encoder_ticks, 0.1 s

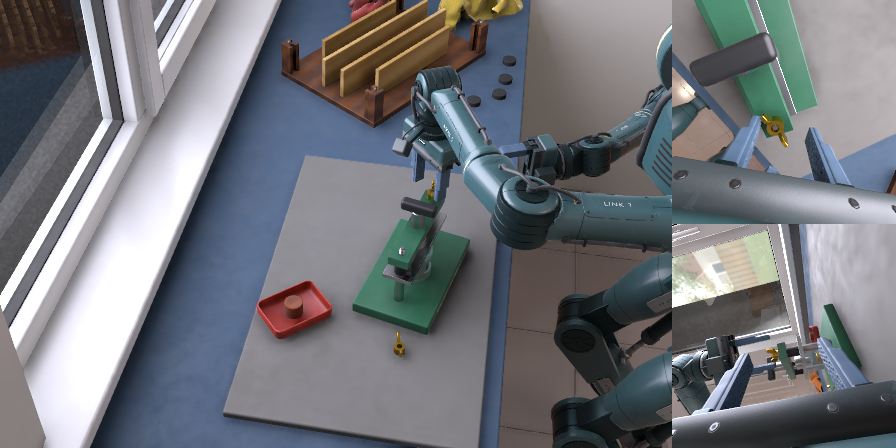R joints -4 38 -45 133 -50 -35 -20, 402 -75 125, 91 41 -1, -1 0 -100, 76. L joints 95 16 -90 79 95 -92 107, 506 35 175, -1 -1 -100, 70 -71 0, 52. Torso joints 328. Base. Camera 429 1337 1305, 13 -71 -69, -98 -19 1
1997,2476,1538,3564,1479,1655,1819,76,3128,2228,1025,2942,3127,999,3270,52,328,0,0,2048

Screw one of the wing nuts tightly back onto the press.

1998,2476,1538,3564,1479,1655,1819,76,3129,2228,1024,2941,3126,999,3268,52,328,0,0,2048
